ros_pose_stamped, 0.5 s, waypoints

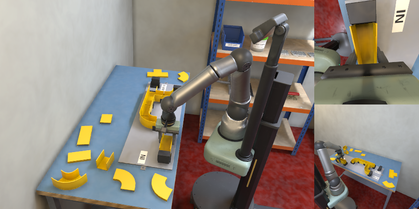R 282 354 62, 0 -1 -100, 94 33 0, 53. Base. Camera -139 1255 980, 39 -72 -58, -87 -49 3
pose: {position: {x: 0.2821, y: 0.3540, z: 0.0618}, orientation: {x: 0.577, y: 0.817, z: -0.004, w: 0.004}}
gripper: {position: 0.0534}
base: {forward: 0.0000, left: 0.0000, turn_left: 0.000}

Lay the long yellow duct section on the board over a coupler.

pose: {position: {x: 0.2819, y: 0.3540, z: 0.0474}, orientation: {x: 0.578, y: 0.816, z: -0.004, w: 0.004}}
gripper: {position: 0.0454}
base: {forward: -0.0002, left: -0.0001, turn_left: 0.000}
